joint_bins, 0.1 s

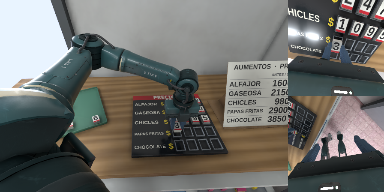R joints 112 38 -91 109 -69 97 -108, 397 -129 273, 0 0 -100, 0 -100 0, 110. L joints 91 43 -105 106 -94 76 105, 442 176 63, 1 -1 -100, 68 -74 1, 27. Torso joints 418. Base. Head 40 40. Camera 95 54 505, 59 49 -64, 64 -77 0

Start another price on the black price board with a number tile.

128 128 128 128 128 128 128 255 128 127 128 127 128 128 128 0 128 128 128 128 128 128
